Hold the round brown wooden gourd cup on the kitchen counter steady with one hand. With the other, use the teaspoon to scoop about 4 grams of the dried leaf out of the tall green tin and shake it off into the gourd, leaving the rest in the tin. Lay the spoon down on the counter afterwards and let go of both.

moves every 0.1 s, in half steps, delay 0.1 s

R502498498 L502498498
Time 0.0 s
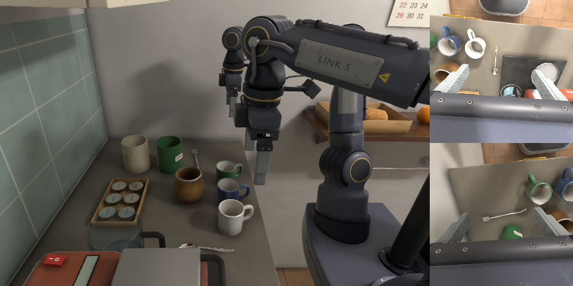C529 R515586465500600500503500400110e589526438 L519573359500600500503500400110e580524310

R502492498 L502494498
R502480498e500482500 L502480498e500482500
R502462498e500464500 L504464498e500464500
R504446498e500452500 L504448498e500452500
R504442498e500454500 L504444498e498454502
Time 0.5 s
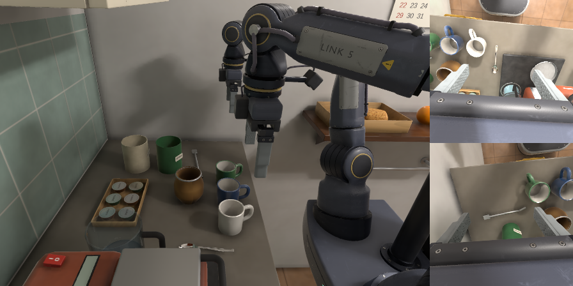C529 R515581465500600500503500400110e588523438 L519568359500600500503500400110e580520310

R502450498e500456500 L502450500e498456502
R502456500e498456500 L502456500e500456500
R502468500e498456498 L502468498e500456498
R502480498e500470498 Le502470498
hold
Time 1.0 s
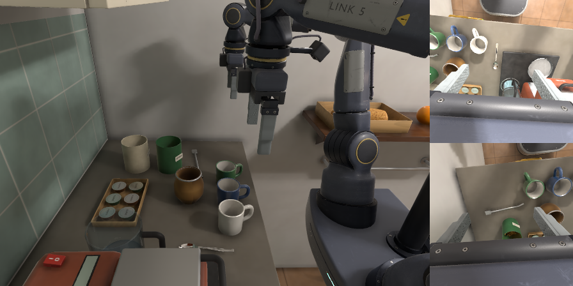C529 R515570465500600500503500400110e588511438 L519557359500600500503500400110e580509310

hold
L502496500
R504498498
R502500496500500500460
R495508488498504504460 L500500498502504502500
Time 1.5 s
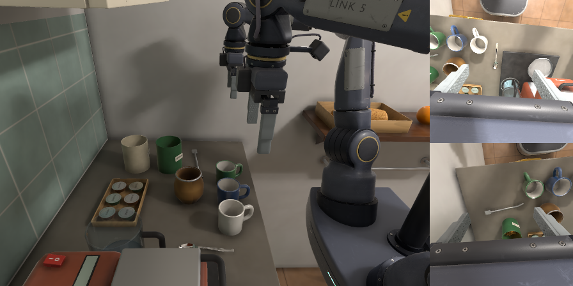C529 R515570465500600500503500400110e588510438 L519557359500600500503500400110e580507310

R486518477495508508460 L498500498504508504500
R473534460487514513500 L492500499507514507500
R459548445483520517460 L488502501507518509500
R452558432480524520460 L484504501509522511500
R450556426478526520460 L482504502511524511500
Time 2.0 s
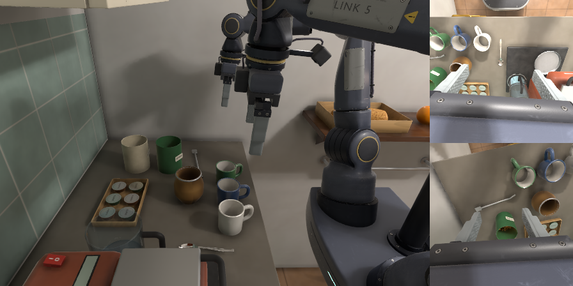C529 R507579456490599492492491401070e588510438 L517558360495600505492504400110e581507308

R451550422478530520460 L482502504513526513500
R451546420478532520460 L482504504513526515500
R455538422477530518460 L482504504513526515500
R459534423477530514473 L482504504511526513500
R461532423477532512500 L482502504511528513500
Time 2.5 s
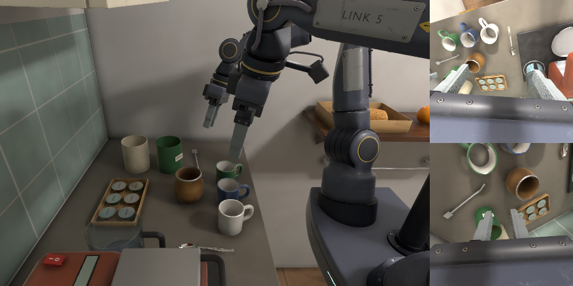C529 R496591439472594479472471408031e585510437 L512559361487598517471512405110e582507303

R463530421475534512500 L482502504513528513500
R467526421475534512500 L482504504513526513500
R469524424477532510500 L482504504513526513500
R474524426477532508500 L484502505511528515500
R476522426476534506500 L482502504511528515500
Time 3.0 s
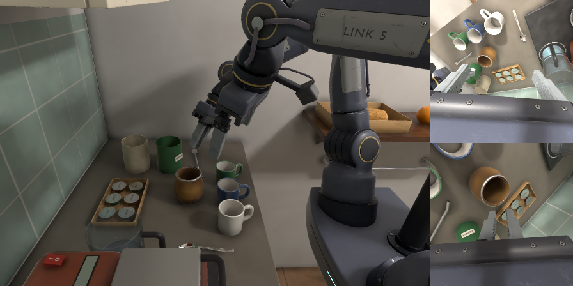C529 R485599418454584471450449430018e580510434 L506560363482593532445518418110e582508300

R482520429476534504500 L484502505513526513500
R484520429476534504500 L484504505513526513500
R488522431476534502500 L484504505513526513500
R492520432476532502500 L484502505511528515500
R496520434476532502500 L484502503511528513500
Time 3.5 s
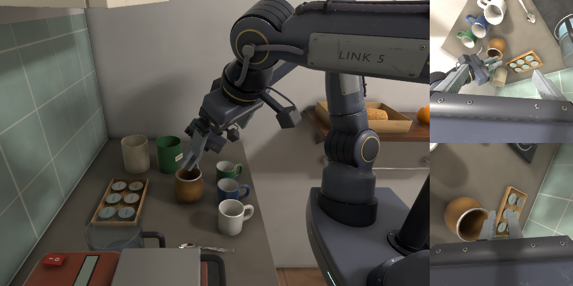C529 R480605401444577470436436457018e573510429 L502561364481587546427518434110e580508296

R499520436474534502500 L484502503513528513500
R503520440476534500500 L484502505513526513500
R507520443476532498500 L484502505513526515500
R513520443476532498500 L486502505511526515500
R515522444476534498500 L486502505511526513500
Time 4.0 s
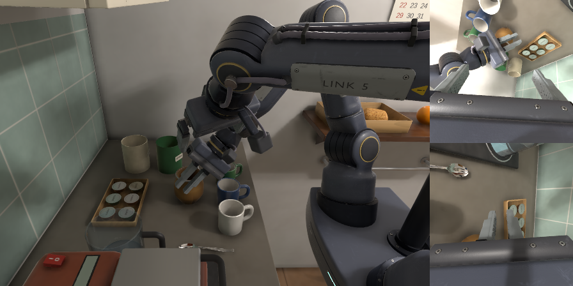C529 R479611384434570472428430495018e566513427 L497562365484578561410514458110e576510294

R519522446476534500500 L486502505513528513500
R522522448476532500500 L484502503513528513500
R526522452476532500500 L486502505511526513500
R530522453476532500500 L488502505511524513500
R534522457476532500500 L490502503511522511500
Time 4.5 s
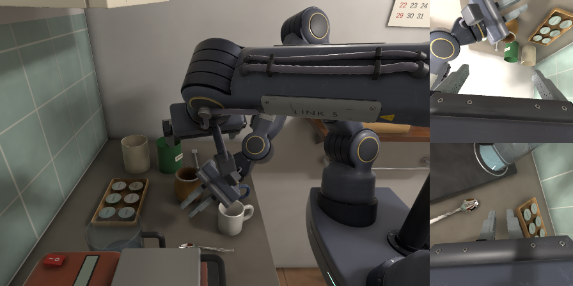C529 R484617371427565479432434532018e555518425 L493563367492570571402506482110e569512293

R535520459476532500500 L490502503509520509500
R537520463474532500500 L492500503507516507500
R541520466474532500500 L496500502506512505500
R544518470474532502500
R542516474474532504500
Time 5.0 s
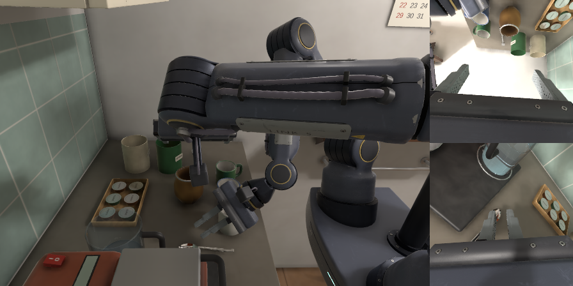C529 R493623361422561486446444563018e545523415 L490564367498564577400500497110e564515292

R542516480472530504500
R541514484470530505500
R539512489470528505500
R536510495470528505500
R532506501470528505500
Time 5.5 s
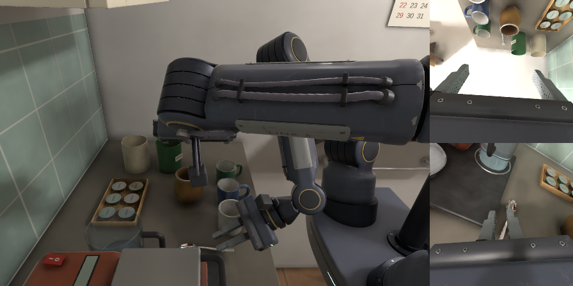C529 R503627356417555493468462587018e537530403 L490564367498564577400500497110e563515292

R529506506468528507500 L502498502
R521506512468526507500
R516506519468526507500
R510506525470526505500
R506504528474522504500
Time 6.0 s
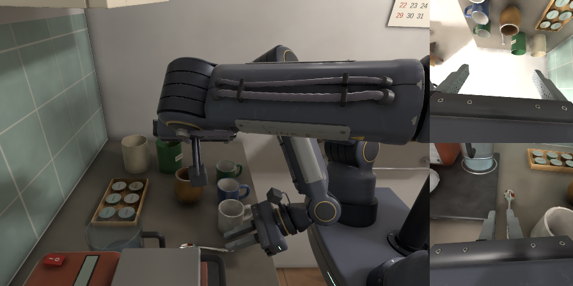C529 R509628359413549499492487599018e533536397 L490564367498564577400500497110e563515292

R502502524480516504500
R502502518486512503500
R501500510
hold
hold
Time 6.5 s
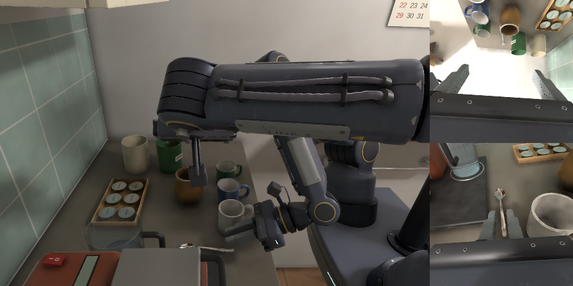C529 R509629363412547503503500600018e530539397 L490564367498564577400500497110e563515292

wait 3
L504498502
hold
hold
L504498502
hold
hold
R500504500
R496512500
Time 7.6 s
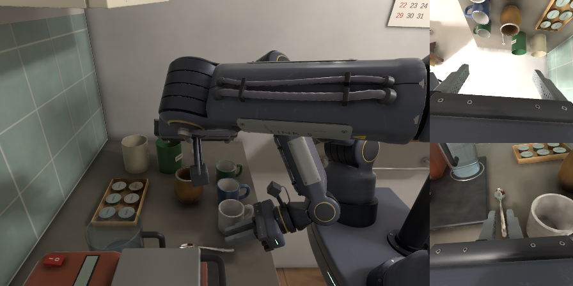C529 R509629363412547503503499600018e531539397 L491564368498564577400500497110e564515292

R490524499
R486532499
R484532497
R486530499
R490522499
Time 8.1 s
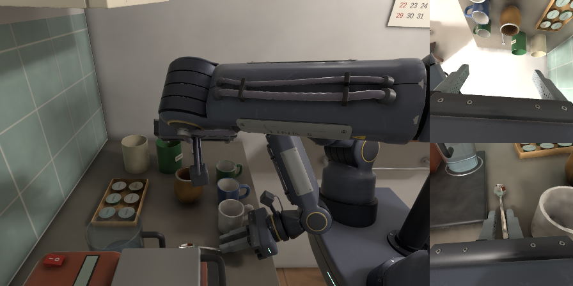C529 R505636363412547503503499600018e527545395 L490564368498564577400500497110e564515292

R496516500
R498510500
R500506500
R500502500
hold
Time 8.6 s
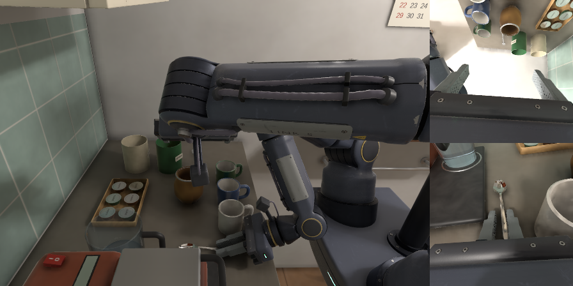C529 R504639362412547503503500600017e525548394 L491564368498564577400500497110e564515292

hold
R500500500500498500483
hold
hold
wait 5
R506490503
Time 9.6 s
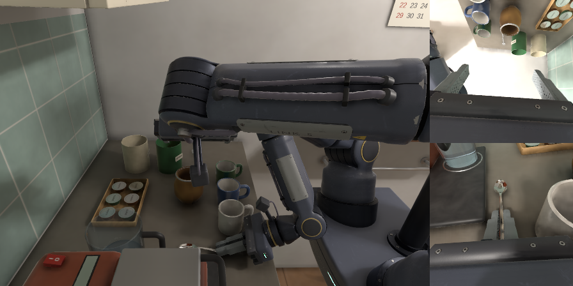C529 R504639362412547502502500600007e525548394 L491564368498564577400500497110e564515292

R508478501
R504460498
R496450496498496500500
R467444493496490498500
R439444489496486498500
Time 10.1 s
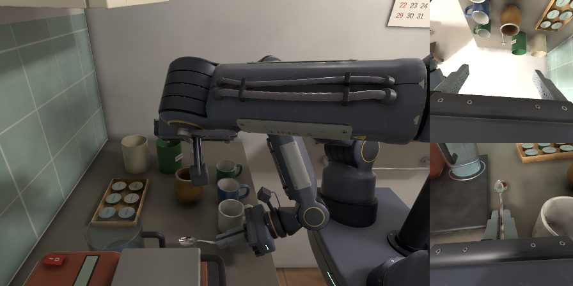C529 R504633362412547501501500600007e528542398 L491564368498564577400500497110e564515292

R415444493496482498500
R406444500494480497500
R405444512494478495500
R408442522495478492500
R413444534495480492500
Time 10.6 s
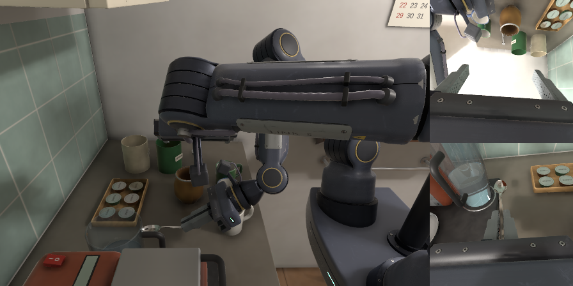C529 R480617362415550484484505599007e538530420 L490564368498564577400500497110e564515292

R416442545496480494500
R421446559497480494500
R430450570501482494500
R437454582503482492500
R445458587505482492500
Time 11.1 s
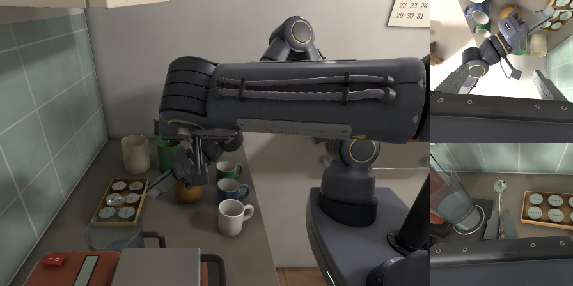C529 R460604376422555470468507595007e550524435 L491564368498564577400500497110e564515292

R456462594505482492500
R466466599507484491500
R479472606511484489500e511490487
R489478609513486485500e504498500
R500484616515488483500e499504506
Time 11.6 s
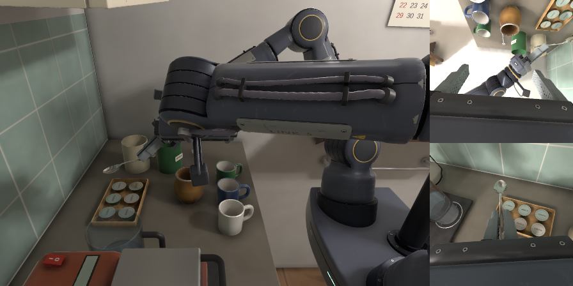C529 R451596402433564463455504589007e557518432 L491564368498564577400500497110e564515292

R508488616516488481500
R518490613518490478500
R526490614518492476500
R536490613520494474500
R543488609520496472500
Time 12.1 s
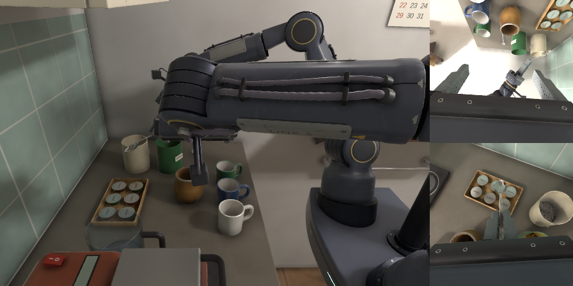C529 R455593432450580468448501585007e557519434 L491564368498564577400500497110e564515292

R549482604522498470500
R553478600521502468500
R554476588521504468500
R548478572522504470500 L502500500
R526486546522502470500 L499510508
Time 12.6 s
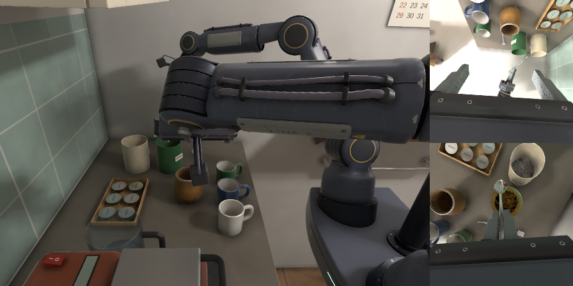C529 R468588458474595484448500586007e554521436 L491564368498564577400500497110e564515292

R502496518518502472500 L496522518
R486504497514500477500 L491544535
R483506489509500485500 L488560549
R491502491505500494500 L485572561
R499500494502500498500 L484578566498500502500
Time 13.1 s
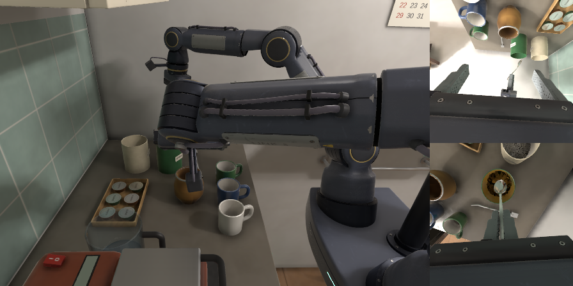C529 R467588461494600496449500586007e544528432 L488574376498564577400501497110e558518295

R502498498 L482582568e446530545
L482582568500500502500e444534547
L482584566
L483582564
L488580553
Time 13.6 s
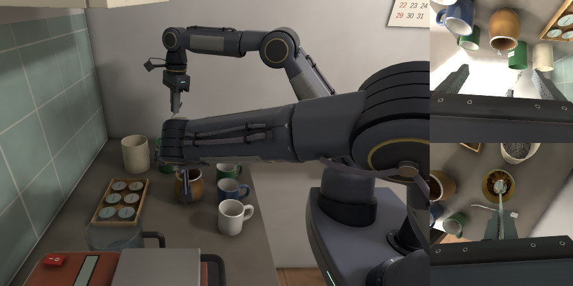C529 R467588461494600497449500586007e543528432 L483595394498565576400500497110e545526306

L492578545
L497572532
L500566524
L501550516
L501530510
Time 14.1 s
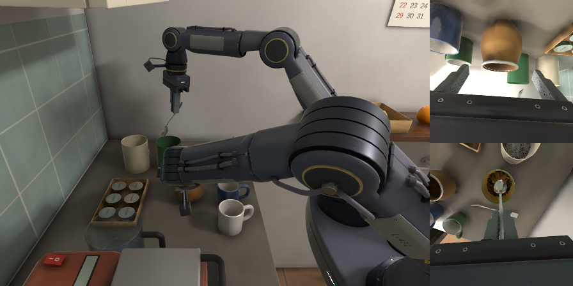C529 R467588461494600496449500586007e543528432 L482615404498564576400500497110e534537313

L500512502
hold
L502498498
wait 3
R504498496 L502498496
R503496494 L501498494
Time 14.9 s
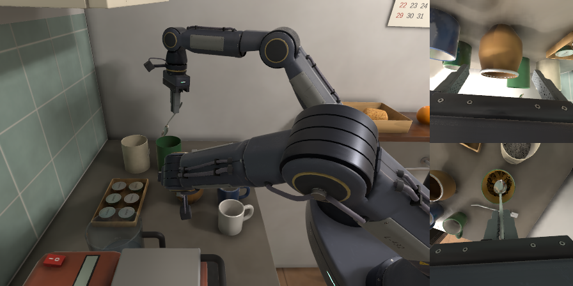C529 R467588461494600496449500586007e543528432 L481618405498564576400500497110e532539314

hold
hold
hold
L502508504
L503522510
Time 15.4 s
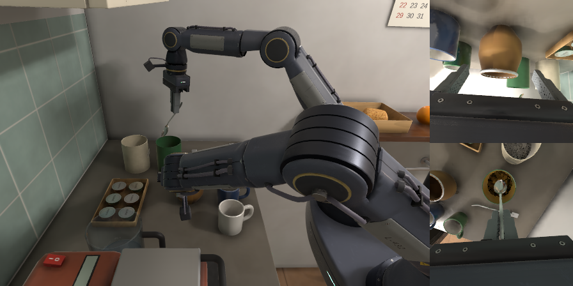C529 R467588461494600496449500586007e543528432 L481617405497564576400500497110e532539314

L504538518
L504548524
L504546528
L504536526
L504524520500500500500
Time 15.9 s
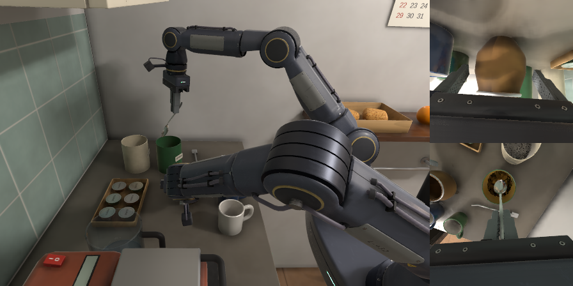C529 R467588461494600496449500586007e543528432 L482628411498564576400500497110e528546317

L503516512
L500506504
hold
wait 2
L502498498500500500474
hold
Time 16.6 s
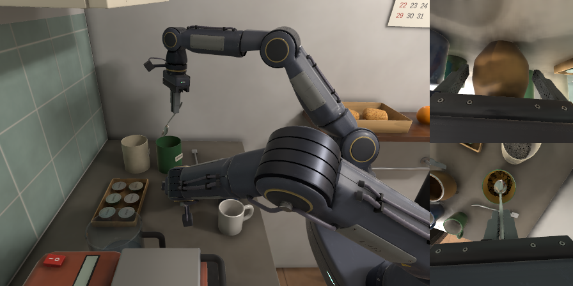C529 R467588461494600496449500586007e543528432 L482631413498564576400500497110e526549320

hold
hold
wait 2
L504498500500500500492
hold
hold
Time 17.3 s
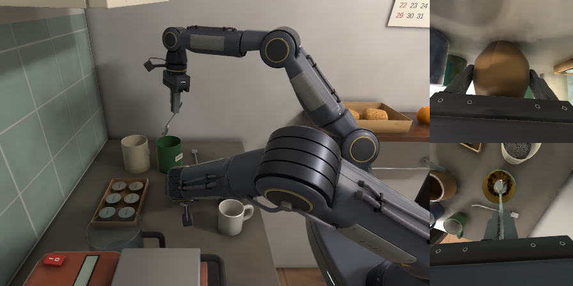C529 R467588461494600496449500586007e543528432 L482631413498565576400500497090e527549320

L502498498
R504500498
R504512498503500494500
R504528496507500487500
R503552494512500479500
R505566492516500475500
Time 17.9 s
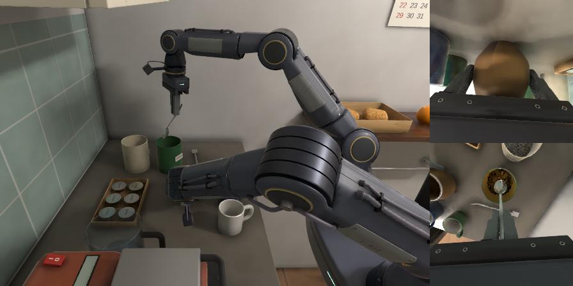C529 R467591461498600499449500586007e541530431 L482631413498565576400500497090e527549320

R503570492518500474500
R501564494514500479500
R502558496511500485500
R502550496507500489500
R502538496
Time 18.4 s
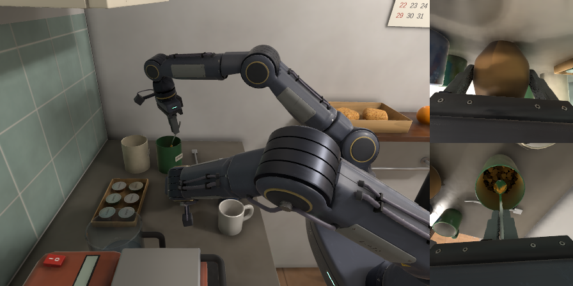C529 R467608459518598510449500586007e530540426 L482631413498565576400500497090e527549320

R502530498
R502524498
R502522498498500504500
R502516496495500508500
R500508496491500515500
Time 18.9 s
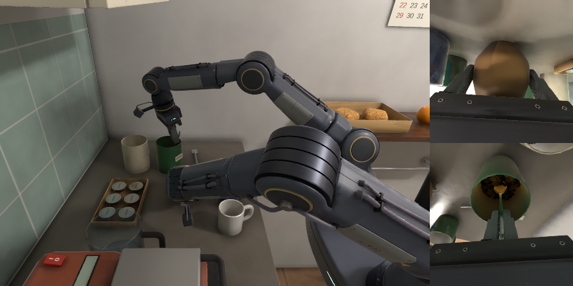C529 R467616459520597512449500586007e528543426 L482631413498565576400500497090e527549320

R498504496489500517500
R498506496489500517500
R496506494491500517500
R495504492491500515500
R497504492491500513500
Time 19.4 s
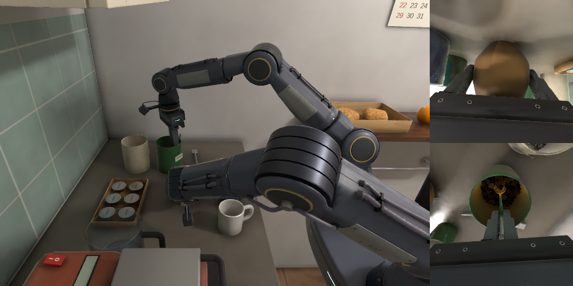C529 R466618459508600505449500586007e532538428 L482631413498565576400500497090e527549320

R500500496493500513500
R502494498493500513500
R504490500493500513500
R506484501493500513500
R508480501493500513500
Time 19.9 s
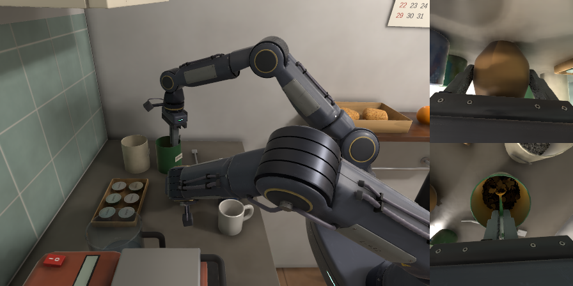C529 R465618458497600498449500586007e537534431 L482631413498565576400500497090e527549320

R512478503491500515500
R512478505488500519500
R515480507484500525500
R519482508480500530500
R521482510481500532500
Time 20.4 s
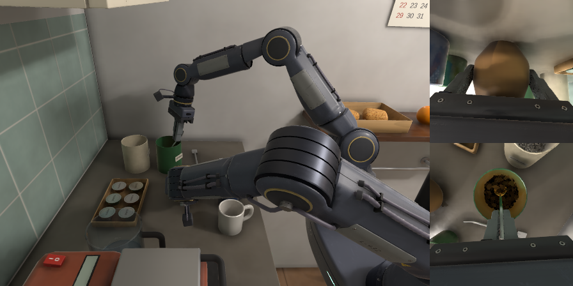C529 R468614460480597488449500586007e546527436 L482631413498565576400500497090e527549320

R521484510479500534500
R521488510479500534500
R519490510479500534500
R519490508481500532500
R521486508479500534500
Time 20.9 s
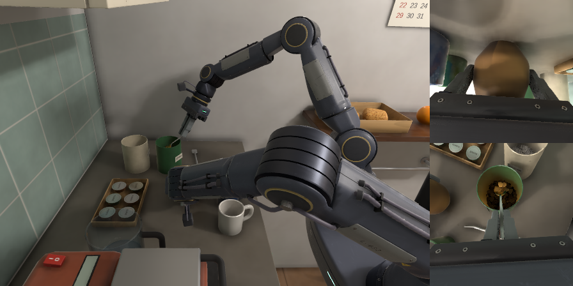C529 R472611462455585473449500586007e560522447 L482631413498565576400500497090e527549320

R521476508482500530500
R519466508486500525500
R512462505489498517500
R508468501
R504478498498500502500
